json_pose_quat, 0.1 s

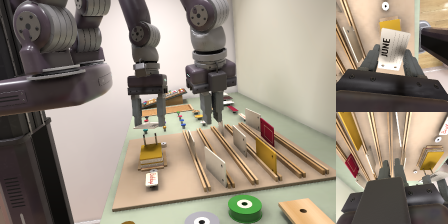R 406 -266 131, 1 23 -97, -99 -13 -4, 14. L 261 -161 110, -8 -14 -99, -94 35 3, 55. Base. Camera 275 -832 292, 5 97 -23, 99 -9 -12
{"right": {"position": [0.406, -0.266, 0.131], "rotation": [0.091, -0.750, 0.652, 0.071], "gripper": 0.014}, "left": {"position": [0.261, -0.161, 0.110], "rotation": [0.075, 0.571, -0.817, 0.034], "gripper": 0.055}, "base": [0.000, 0.000, 0.000]}

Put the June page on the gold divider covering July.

{"right": {"position": [0.414, -0.281, 0.127], "rotation": [0.061, -0.700, 0.709, 0.055]}, "left": {"position": [0.258, -0.170, 0.108], "rotation": [0.041, 0.632, -0.774, 0.014], "gripper": 0.051}}
